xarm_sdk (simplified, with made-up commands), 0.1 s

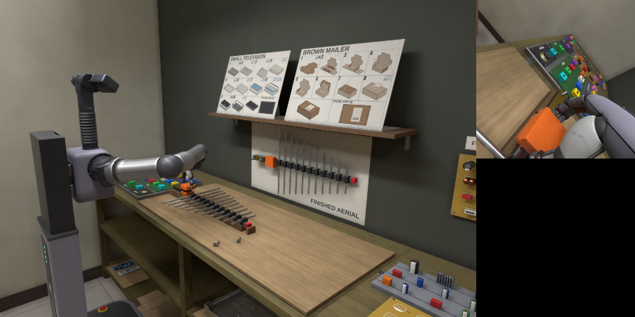R 440 -127 98, -1 0 -100, -1 100 0, 50, tips 12 7 105, 19 69 105, 5 69 105, -8 36 47. Base. Camera -315 -1461 572, 61 76 -22, 78 -62 0
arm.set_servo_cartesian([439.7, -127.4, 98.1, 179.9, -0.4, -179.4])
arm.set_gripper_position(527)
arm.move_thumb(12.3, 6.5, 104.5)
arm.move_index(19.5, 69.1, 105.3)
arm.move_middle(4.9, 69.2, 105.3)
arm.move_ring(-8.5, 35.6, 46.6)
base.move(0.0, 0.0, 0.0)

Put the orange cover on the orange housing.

arm.set_servo_cartesian([441.4, -120.2, 92.5, 179.9, -0.4, -178.9])
arm.set_gripper_position(372)
arm.move_thumb(13.7, 23.1, 102.6)
arm.move_index(18.9, 60.3, 104.4)
arm.move_middle(5.5, 60.3, 103.2)
arm.move_ring(-8.4, 35.2, 46.9)
base.move(-0.1, -0.1, 0.0)
